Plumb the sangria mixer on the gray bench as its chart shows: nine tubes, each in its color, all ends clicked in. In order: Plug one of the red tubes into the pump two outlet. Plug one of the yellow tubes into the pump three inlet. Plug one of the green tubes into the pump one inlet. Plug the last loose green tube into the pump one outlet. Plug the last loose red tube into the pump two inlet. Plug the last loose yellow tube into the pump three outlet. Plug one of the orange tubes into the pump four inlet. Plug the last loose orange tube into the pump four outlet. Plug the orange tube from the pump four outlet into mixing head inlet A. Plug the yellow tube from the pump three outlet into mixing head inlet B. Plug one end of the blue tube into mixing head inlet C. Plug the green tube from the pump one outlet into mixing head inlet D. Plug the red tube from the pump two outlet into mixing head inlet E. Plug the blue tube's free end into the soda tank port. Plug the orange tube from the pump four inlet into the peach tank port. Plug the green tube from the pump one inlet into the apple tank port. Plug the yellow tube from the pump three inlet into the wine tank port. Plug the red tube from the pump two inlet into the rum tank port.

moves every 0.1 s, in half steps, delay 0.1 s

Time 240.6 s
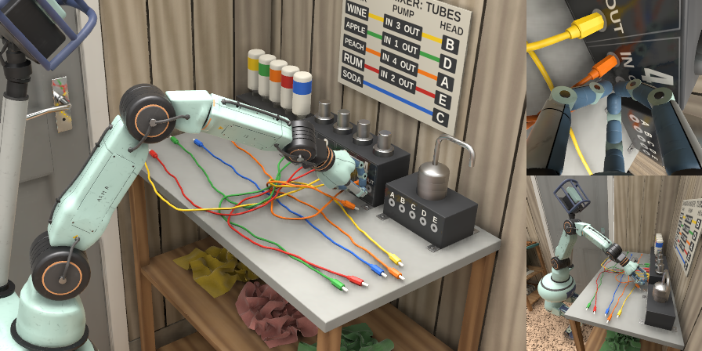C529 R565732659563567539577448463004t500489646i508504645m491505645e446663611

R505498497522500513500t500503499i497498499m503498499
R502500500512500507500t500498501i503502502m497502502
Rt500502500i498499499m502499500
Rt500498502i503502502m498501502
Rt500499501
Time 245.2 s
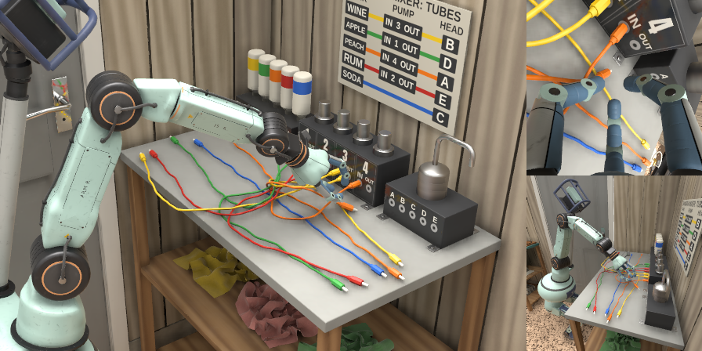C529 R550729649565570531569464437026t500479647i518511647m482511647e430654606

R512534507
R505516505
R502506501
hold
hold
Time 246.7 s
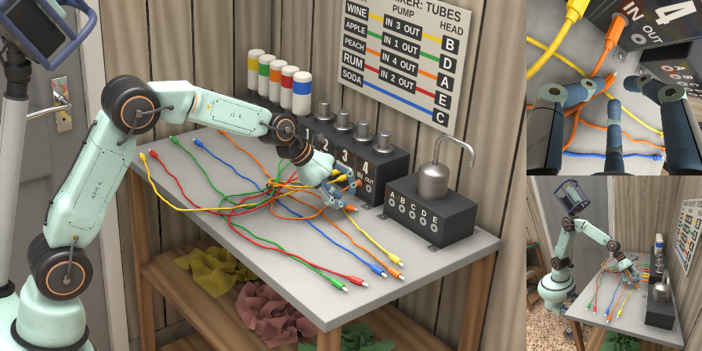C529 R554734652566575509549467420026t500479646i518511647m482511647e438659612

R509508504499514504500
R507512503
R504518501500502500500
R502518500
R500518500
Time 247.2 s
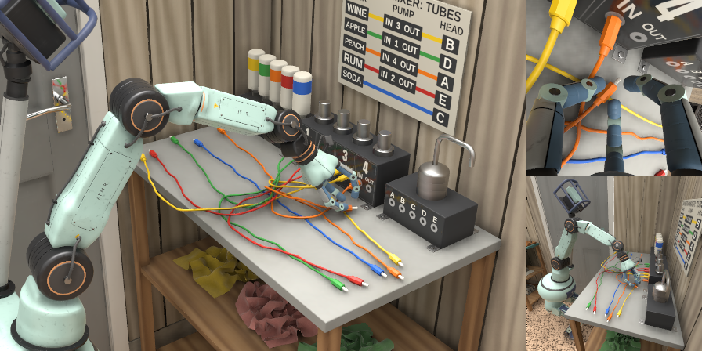C529 R556737653564577503543468415026t500479646i518511647m482511647e441661615

Rt500499501
Rt500498501
hold
hold
Rt500504500i495497500m504497500
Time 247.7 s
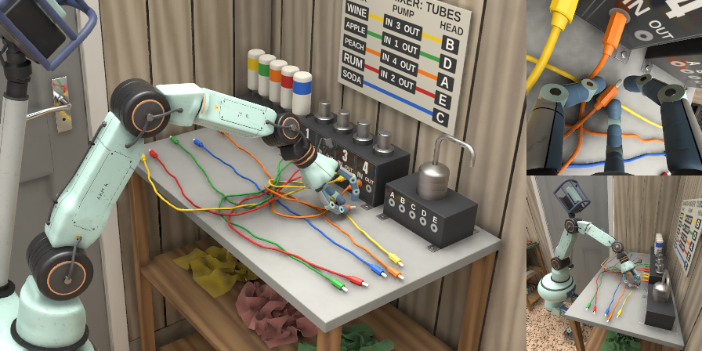C529 R556739653564577503542468415025t500480646i518511647m482511646e442662615

Rt500505500
Ri495497500
Rt500504500i495497499m504497500
Rt500504500m504498500
Rt500501500m502499499
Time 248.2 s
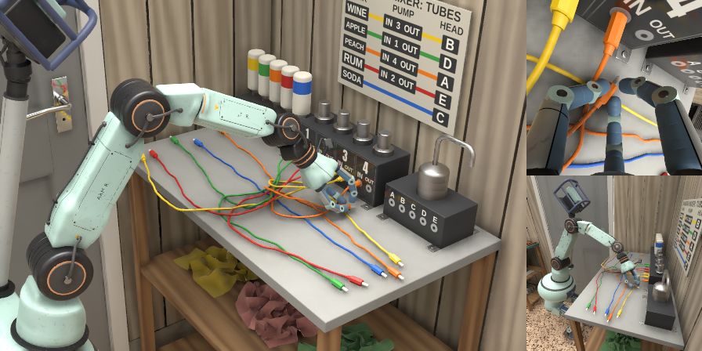C529 R556739653564577503543468415014t500485646i513508647m486508647e442662615

Rt500504498i494496497m506497497
Rt500504498i493496497m506496497
Rt500503499i495497498m504497498
R500502500t500501500
R500504500
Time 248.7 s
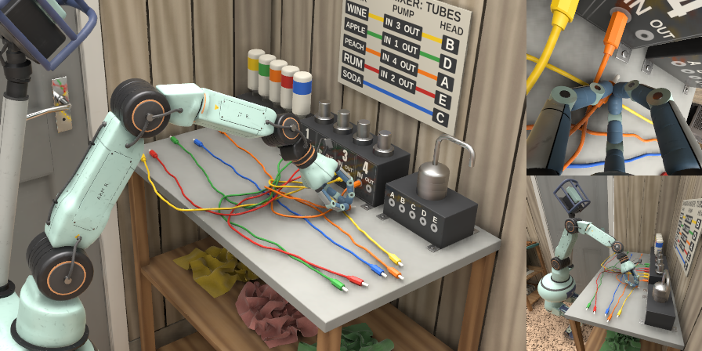C529 R556739653564577503543468415003t500489645i506503644m491507645e442662615

R502506500
Rt500502499m503497498
R500504500t500503499i498499499m504496498
Rt500504498i496498498m505495497
R500502500t500504498m506495496
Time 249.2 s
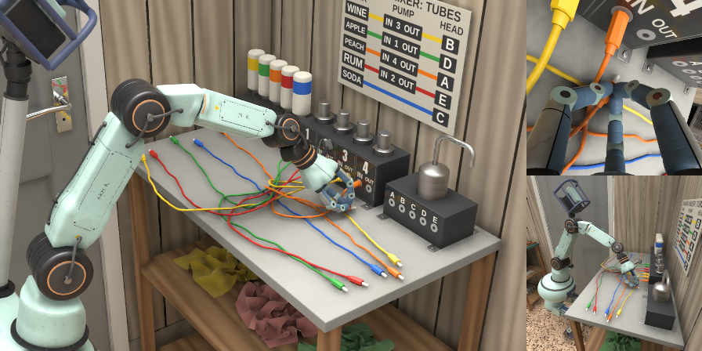C529 R556740653564577503543468415002t500490645i506503644m491507645e442662615

R498496499t500505498i495497497m507494496
R491486498t500506497i494497496m508493495
R484474500
R475466500
R473466500t500505498i496498498m506494496
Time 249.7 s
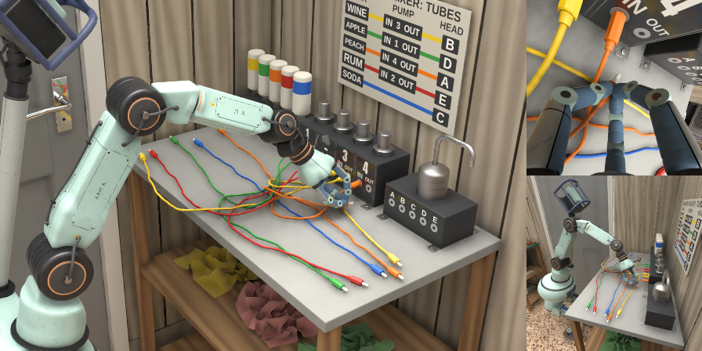C529 R553736653564577503542468415001t500490645i504502643m492508645e440660614

R477472499t500502499i499500500m502495498
R485482499t500501500i501500501m501496499
hold
hold
hold
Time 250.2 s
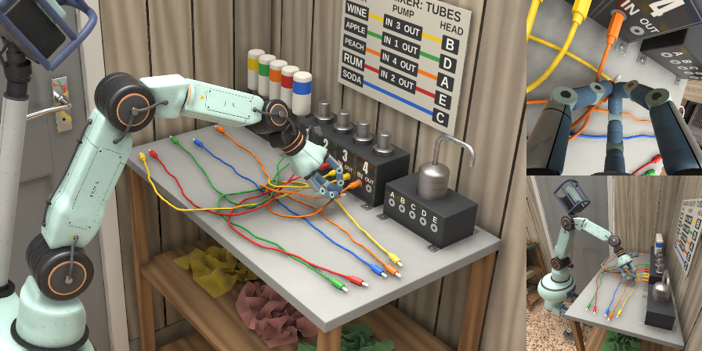C529 R549731653564577503542468415002t500489646i505503644m491507646e435657612

Rm502498499
hold
hold
R500480500501494498500t500500499i501501500m501498499
R501460498501486496500t500496500i506504501m497501500
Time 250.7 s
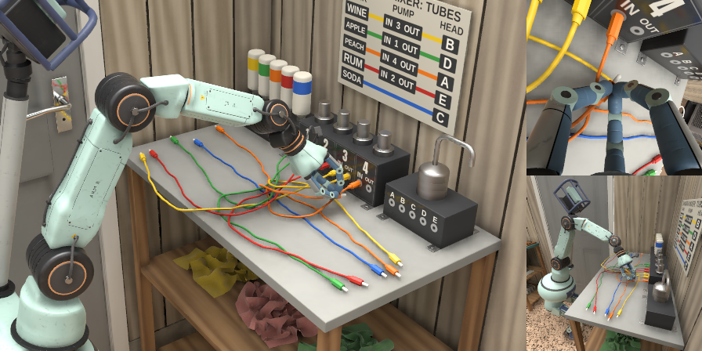C529 R549730653564577504543468416002t500489646i505503645m491506646e435657612

R503448495501482494500t500491501i511507502m492503501
R505448495501478494500t500490501i512507502m491505501
R507468494501476494500
R507492494503474493500
R507520494503476493500
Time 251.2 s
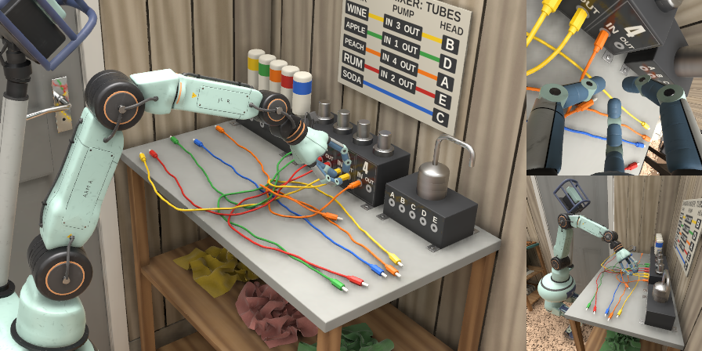C529 R550719652566573517557466425025t500479646i518510646m483510646e430655608

R507538494503480493500
R507546496501482496500
R505546495501484496500
R503544495501488498500
R501534498501492498500
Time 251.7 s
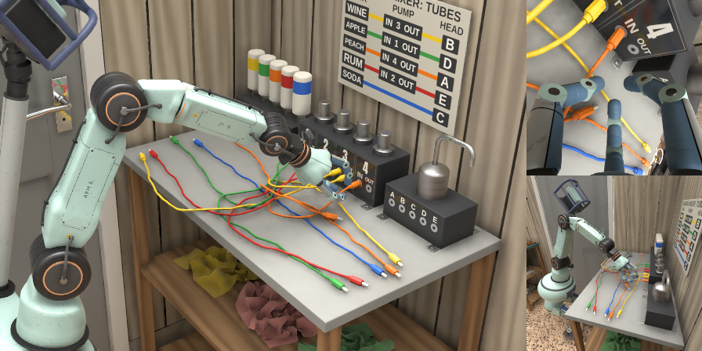C529 R552730651566569530567464435026t500478646i519511647m482511647e432655608

R500526500501494498500
R500518500501496498500
R500508500500496500500
R500502500
R500500500500500500500
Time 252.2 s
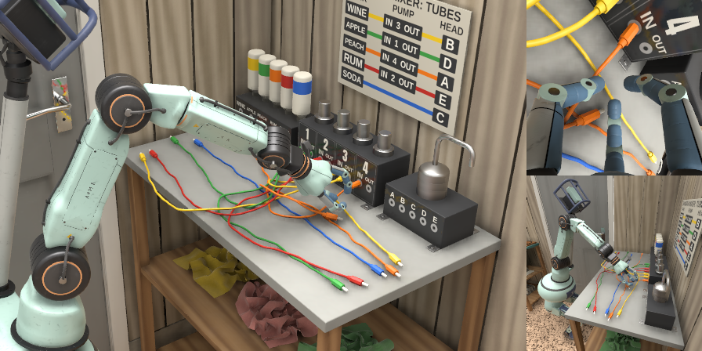C529 R552735651565568533569464438026t500479646i519511647m482511647e435656608

hold
hold
R500494500500502500500
R498486500500506500500
R498480500499510502500
R498476500499512502500
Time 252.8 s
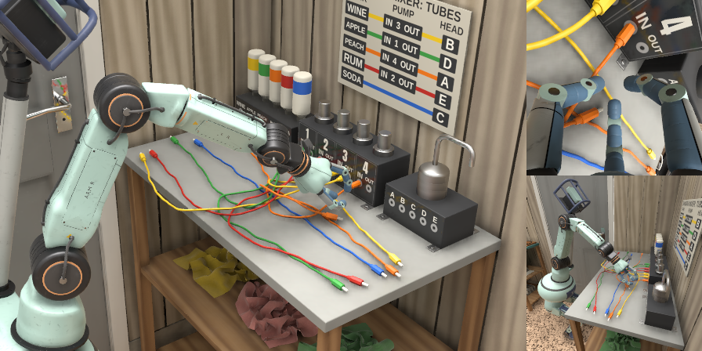C529 R552733650566568531568464436026t500479646i519511647m482511647e434656608

R496472499499514504500
R493466497497516507500
R487466495496522509500
R482470492496526511500
R473476490496532511500
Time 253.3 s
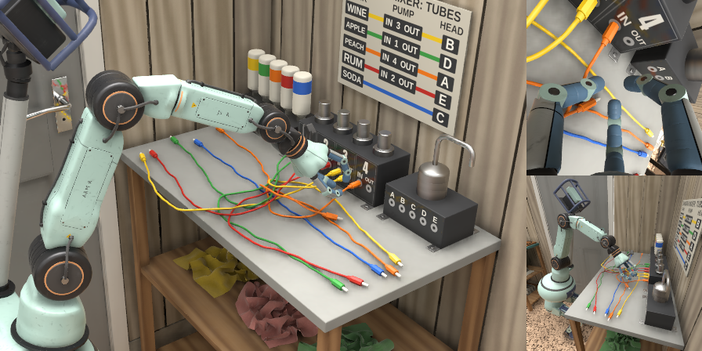C529 R550725650566573519558466426026t500479646i519511647m482511647e431655608

R466484487498534509500
R462496488499534502500
R464506488499530496500
R471514490500528492500
R478524493500526490500
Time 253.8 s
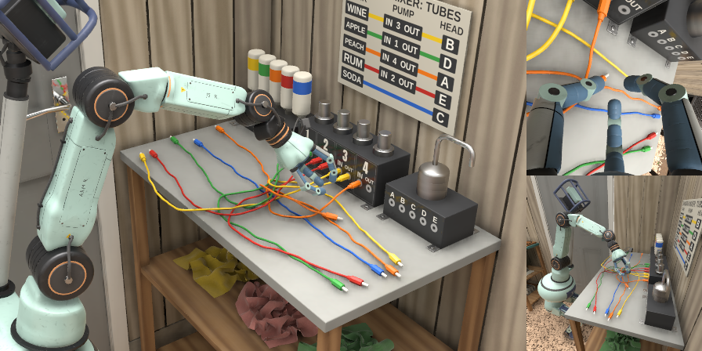C529 R541723646567574499535466413027t500478646i519511647m482511647e425653607

R488536494499524488500
R497544495498520490500
R507544494499516494500
R511540495499512496500
R507526496
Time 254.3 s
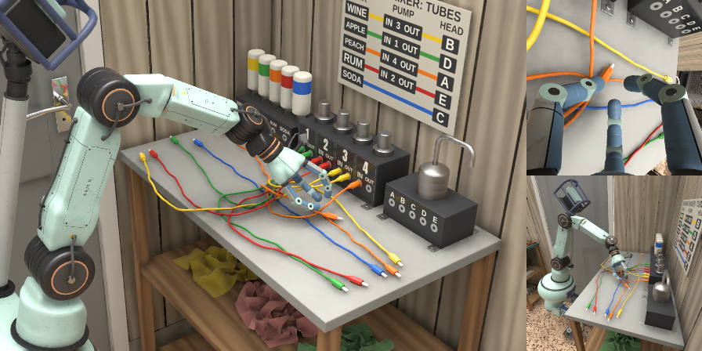C529 R539731644571569486517464408027t500478646i519511647m482511647e427654609

hold
hold
hold
R506498501501502504500
R512498499502502508500
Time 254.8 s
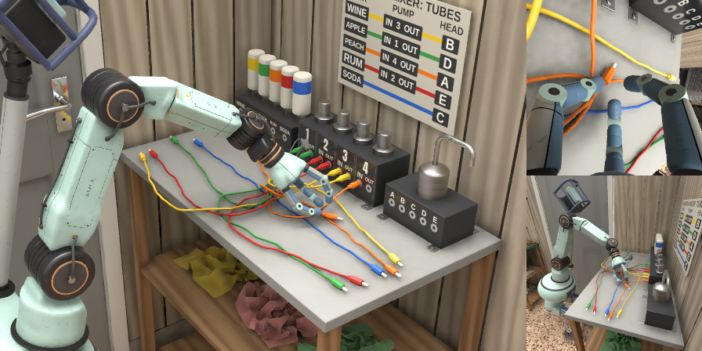C529 R540735644571568484514463408027t500478646i519511647m482511647e429655611

R516502500503504512500
R519502502503504514500
R521506501503504512500
R518512498504502507500
R510516498501500504500
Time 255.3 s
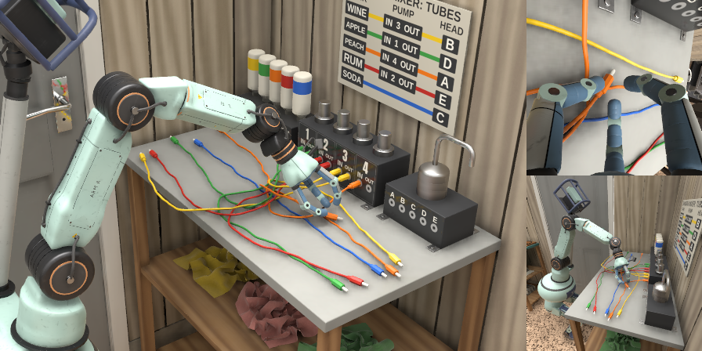C529 R544735644564575483514467407027t500478646i519511647m482511647e434657613

R504518499500500502500
R502518500
R502514500
R500508500
hold
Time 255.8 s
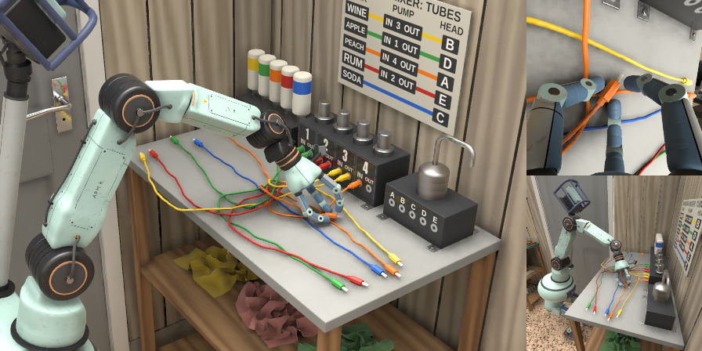C529 R546740643562577484515468406027t500478646i519511647m482511647e437659614

hold
hold
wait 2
R500502500t500506500i496498500m504497500
R500504500t500510500
R500504500t500505500i496497500m504497500
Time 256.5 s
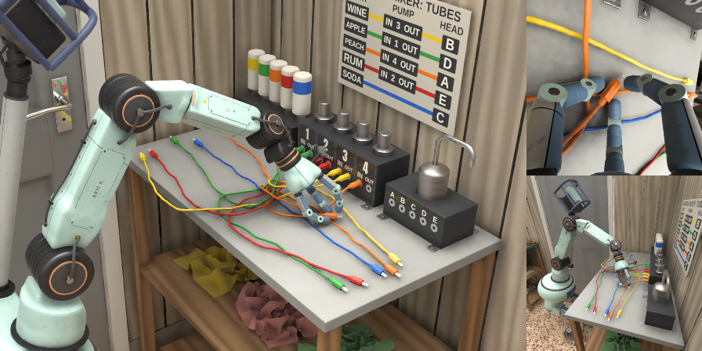C529 R546740643562577484515468406025t500479646i518510647m482511647e437659614

R500504500t500505500i495497500m504497500
R500504500t500499500i495497500m500500499
R500504500t500502499i498499499m502499499
Rt500506498i495497497m507495497
Rt500510496i491495495m511493495
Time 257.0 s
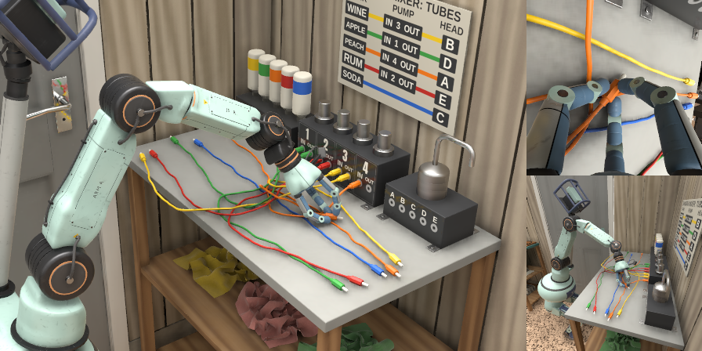C529 R546741643562577484515468406014t500485647i512507647m486509646e437659614

Rt500510496i490495495m512492494
R500498500
R500490500i493496496
R500480500
R500470500
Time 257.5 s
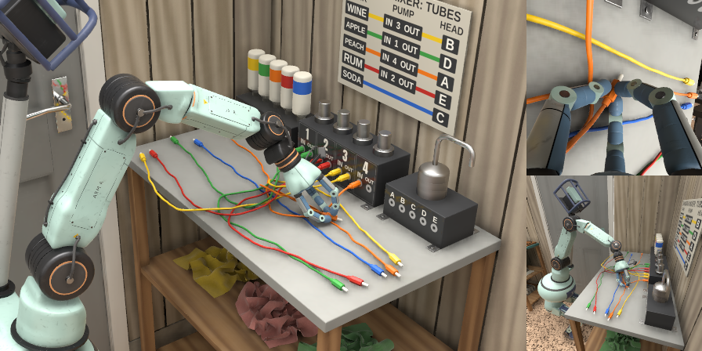C529 R546741643562577484515468406008t500487647i508504644m488509646e437659614

R502464500
R500468500
R500476500
hold
hold
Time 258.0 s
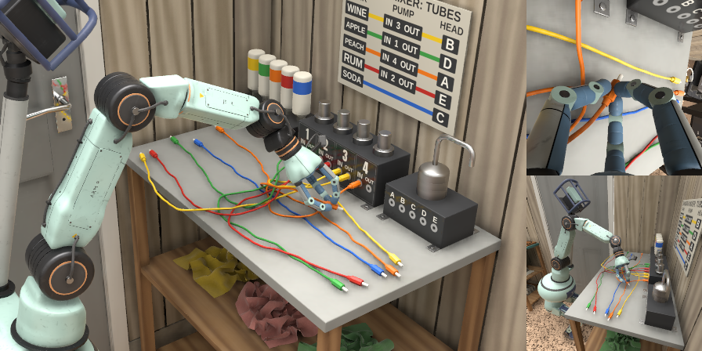C529 R546733643562577484515468406008t500487647i507504644m488509646e435657613

R500500500
hold
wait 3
R495506495499500494500
R490514494495500487500
R494524499496500484500
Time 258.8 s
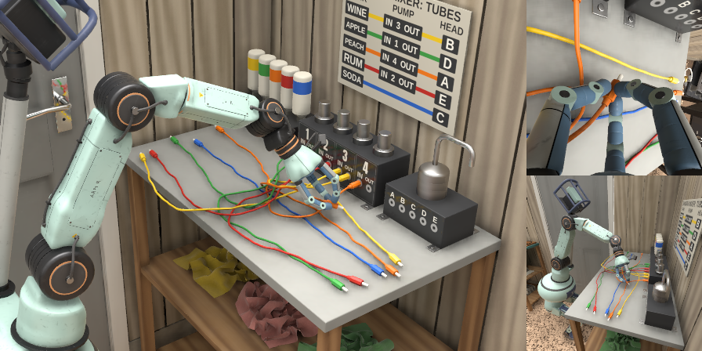C529 R546732643563576484515468406008t500487647i508504644m488509646e434657612

R500532502497500486500
R503534503498500492500
R500528502499500496500
R500516502
hold
